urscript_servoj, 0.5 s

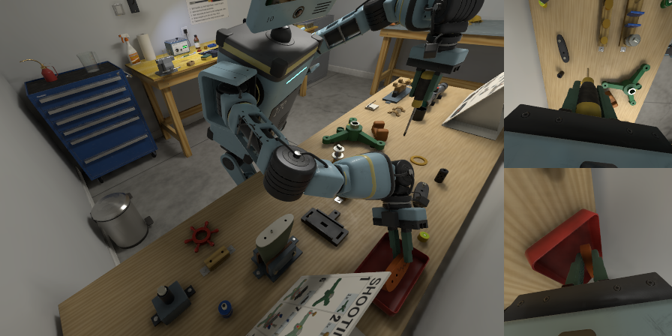R joints 103 38 -103 89 41 -93 -5, 603 -351 43, 37 -63 -68, 76 -22 62, 16. L joints 140 5 -102 64 -60 94 122, 530 4 313, 0 -1 -100, -90 44 0, 29. Torso joints 450. Base. Camera 483 -773 619, -46 61 -65, 84 53 -9
servoj([1.8052, 0.6654, -1.7949, 1.5582, 0.7146, -1.6291, -0.0836]) # right
rq_move(219) # right
servoj([2.4500, 0.0822, -1.7885, 1.1253, -1.0394, 1.6378, 2.1263]) # left
rq_move(188) # left
set_torso([0.450])
set_base([0.000, 0.000, 0.0000])

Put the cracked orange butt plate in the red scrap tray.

servoj([1.7834, 0.6559, -1.7984, 1.5407, 0.7002, -1.6142, -0.0740]) # right
rq_move(239) # right
rq_move(254) # left
